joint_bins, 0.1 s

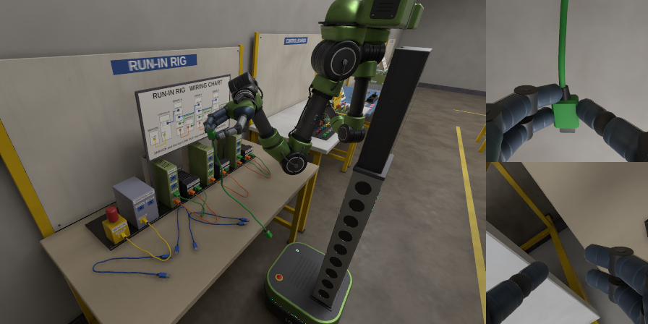R joints 42 -15 124 -20 -86 -100, 348 -449 243, 41 8 -91, 41 88 26, 30, tips 0 -24 146, 12 23 146, -12 23 147. L joints 45 8 141 -79 -101 -72, 220 640 591, 0 94 -35, -100 0 1, 13, tips 0 16 144, 12 -13 145, -12 -17 147. Torso joints 817. Base. Camera -177 1070 843, 50 -71 -50, -80 -60 5

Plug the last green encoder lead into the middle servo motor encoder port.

128 128 128 128 128 128 60 128 128 128 128 128 128 128 128 128 128 128 128 128 128 128 0 128 128 128 128 128 128 128 128 128 128 129 128 128
